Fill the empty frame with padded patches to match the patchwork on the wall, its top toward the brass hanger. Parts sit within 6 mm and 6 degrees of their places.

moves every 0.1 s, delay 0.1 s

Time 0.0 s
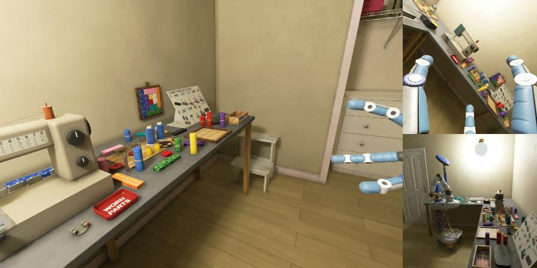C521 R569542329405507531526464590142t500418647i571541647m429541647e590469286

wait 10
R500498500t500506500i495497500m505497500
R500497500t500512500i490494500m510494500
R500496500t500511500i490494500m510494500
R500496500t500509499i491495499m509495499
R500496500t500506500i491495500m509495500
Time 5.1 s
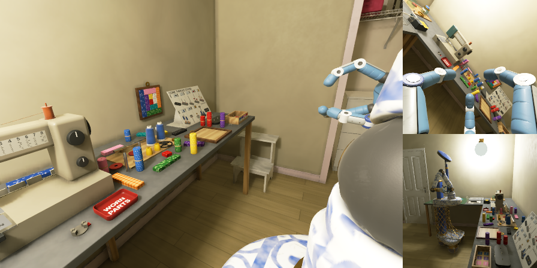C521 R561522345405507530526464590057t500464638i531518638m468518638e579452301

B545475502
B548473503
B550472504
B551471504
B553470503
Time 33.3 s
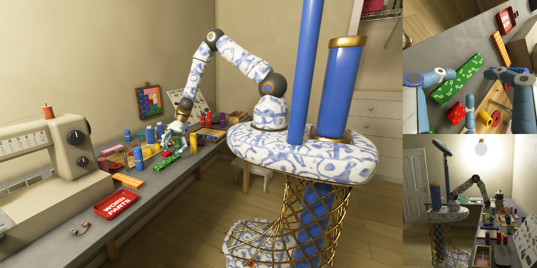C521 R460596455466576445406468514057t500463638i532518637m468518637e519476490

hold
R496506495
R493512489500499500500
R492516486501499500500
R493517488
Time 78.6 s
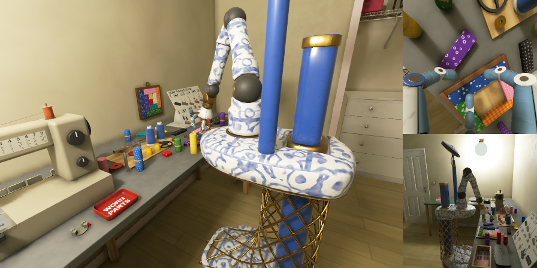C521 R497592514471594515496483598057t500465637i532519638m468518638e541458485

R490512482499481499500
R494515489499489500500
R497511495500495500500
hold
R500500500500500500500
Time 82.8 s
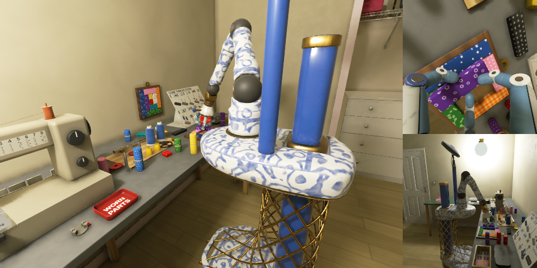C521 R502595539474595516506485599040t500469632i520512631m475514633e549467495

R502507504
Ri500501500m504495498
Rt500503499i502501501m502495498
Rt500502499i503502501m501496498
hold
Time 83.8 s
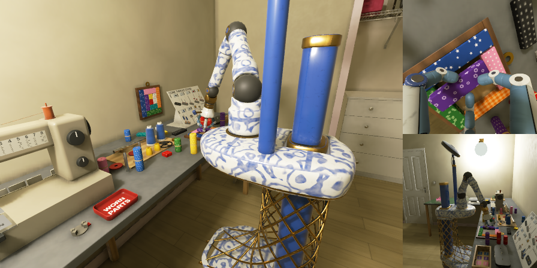C521 R503598541479597516510486599039t500469632i520511630m475514633e544469497

R500507501499502496500m505495497
R500507500t500504499i500500501m504494498
R500506500t500503499i501501501m503494498
R500504501i502501501m502495498
R497502502t500502499
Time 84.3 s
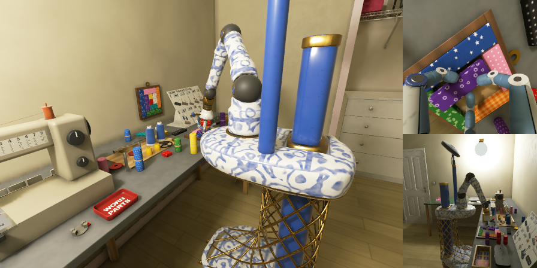C521 R503602542484598515512487598039t500469633i519511631m476515633e538471499

R494501503i502501501m501496499
R495502503499500503500
R499504501498500506500t500503499m503496498
R502506501495500509500i499499499
R502506501493500510500t500504498
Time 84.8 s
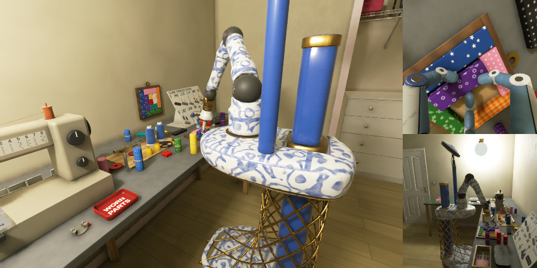C521 R502603543479597512512490599041t500469633i521512631m475514633e541473501

R502504502494500509500
R501502501496500506500
R499501498498500503500
R497500495t500503499
hold
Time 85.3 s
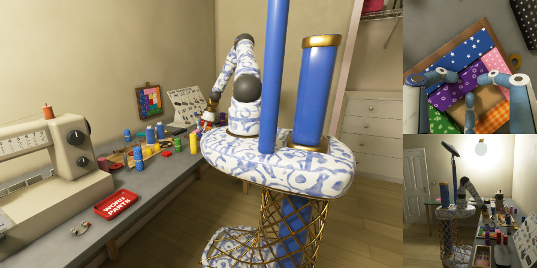C521 R502605543468595505513499599039t500469633i520511631m475514633e556480505

hold
hold
Rt500502499m502497499
R499499499t500500499m501500500
R499498499t500499501i501501500m499501500
R500498500t500498503i502501500m498501500
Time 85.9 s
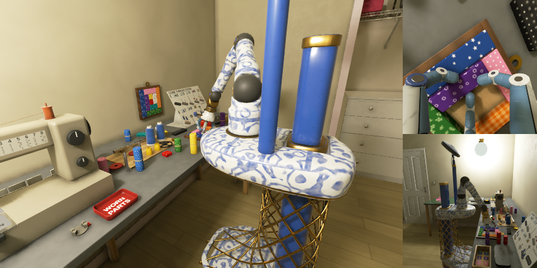C521 R501605542468595505513499599039t500470632i520511630m475515633e555480505

R500497500t500497503i503502500m497501500
R500496500t500496505i506503501m495502503
R500494500t500498502i508504505
R501492500t500499500i507504505
R506487499
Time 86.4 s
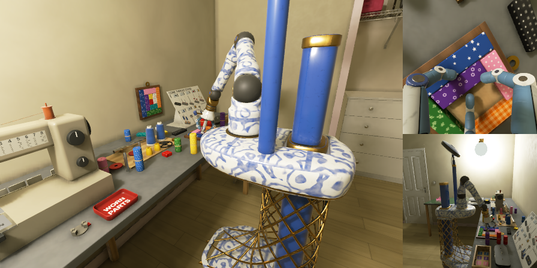C521 R501603542468595505513499599051t500465637i527515633m470518636e556478504

R511482498
R517481497
R520483497
R514489498
hold
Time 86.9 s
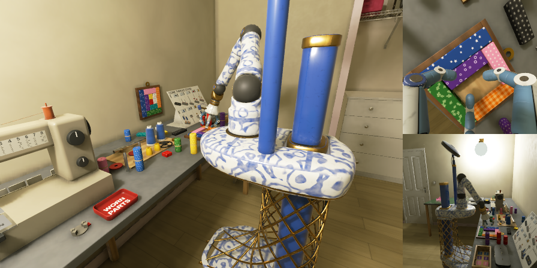C521 R509594541468595505513499599053t500465636i530517636m470518636e561472498

hold
hold
R487496501501498502500t500499502i502501502m499501502
R473491503502496505500t500499501
R460487504503494506500e496505505
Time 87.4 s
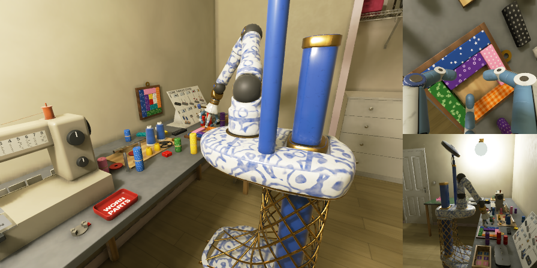C521 R505592541466594505511499599055t500465637i531517637m469518637e562472498

R452485505504493507500
R448484505504492508500
R447484505505492509500
R447484505505492509500
R448484504505492509500
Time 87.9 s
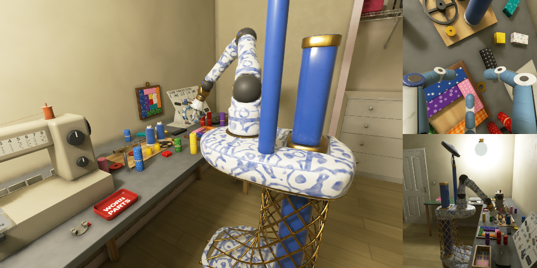C521 R479584544453588506498492600057t500464637i532518638m469519638e557475501

R448484504505492509500
R448483505506492509500
R448484505506493508500
R449484504506493508500
R452485504505494508500
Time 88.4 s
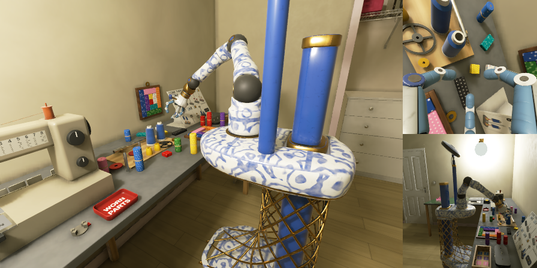C521 R450575547440579507486481597057t500464637i532518638m469519638e548481506

R455486504505494508500
R454486504506494508500
R452487505506494508500
R449493506506494508500e475528510
R450504508506495507500
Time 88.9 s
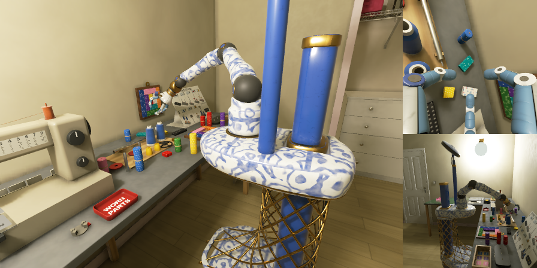C521 R424567549429570506478469592057t500464637i532518638m469519638e536489511

R459523510505496506500
R470539511503498504500
R480549511
R486550510501500501500
R491542508
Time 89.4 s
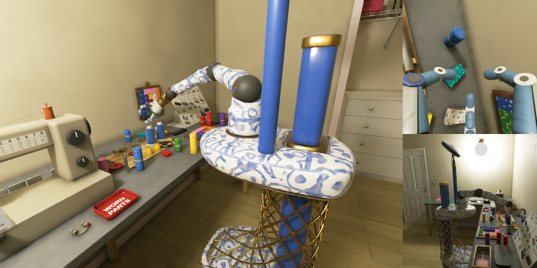C521 R406584555424564506475463589057t500464637i532518638m469519638e522511515

R494531506
R497517503
hold
hold
hold
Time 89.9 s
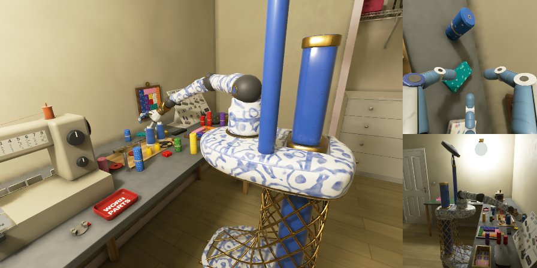C521 R404595557423564506475462589057t500464637i532518638m469519638e517524515

R493505500
R486511499
R483516498
R486517499501500500500
R490515500
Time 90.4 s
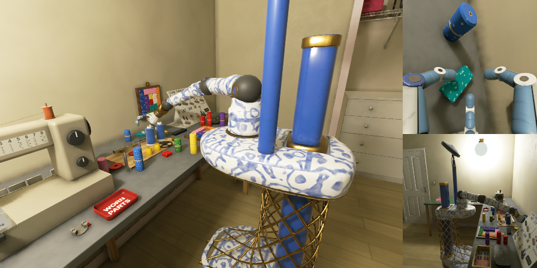C521 R398600557424564506475462589057t500464637i532518638m469519638e511529513

R495513500
R498507500
R500502500500500500500
R500500500
hold
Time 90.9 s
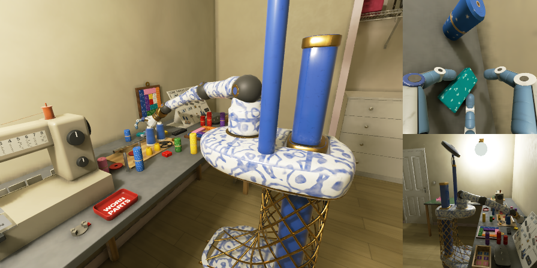C521 R396605557424564506475462589057t500464637i532518638m469519638e507535510

hold
Rt500501499i497499497m502498497
Rt500506496i495498495m504497495
Rm504497495
Rt500503497i496498497m504498497
Ri498498499
hold
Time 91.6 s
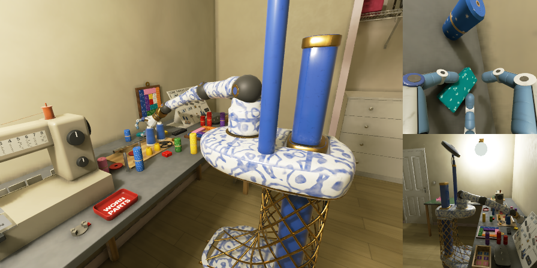C521 R396605557424564506475462589046t500470633i527516633m473516633e507535510

Rt500501500m501499500
Ri495497498m505497498
Rt500499500i499500500m500499500
Rt500501500i497499499m503498499
Rt500506498i493496497m508495496
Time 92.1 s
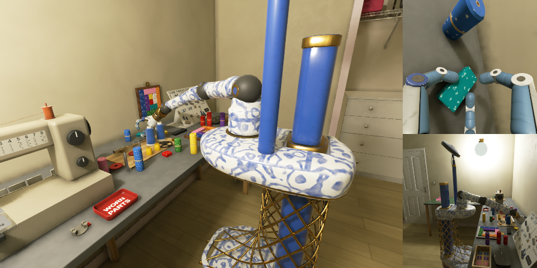C521 R396605557424564506475462589042t500469633i523513632m475515632e507535510

Rt500509496i489494494m512492493
R501498499i492495495m510492494
R503486497t500509496i496497499m508490496
R506472495t500507497i501501502m503490498
R510459493t500506498i504502504m501491499
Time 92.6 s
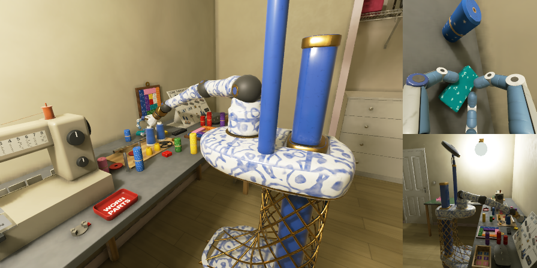C521 R397601556424564506475462589033t500470633i514508627m480517632e508532511

R512452491t500504498i505503503m500492499
R513448490m501494499
R514446489t500503498i503502502m501495498e520452499
R518447489500502500500i503502501e524450495
R525452490500506500500t500502499i502501501m502496498e525446490
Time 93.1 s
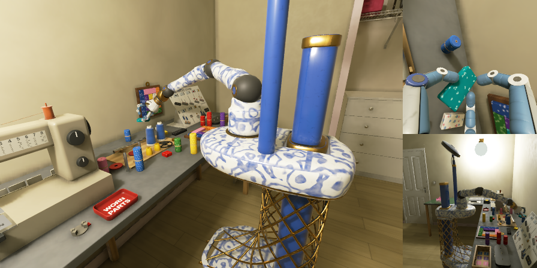C521 R404575551423564507476461589038t500470633i519511631m476515634e519507513

R536468492500514499500e522440481
R546486494499521499500e515438471
R552502497499525500500e502443464
R553510499500527500500e489452461
R553512501500527499500e482463462
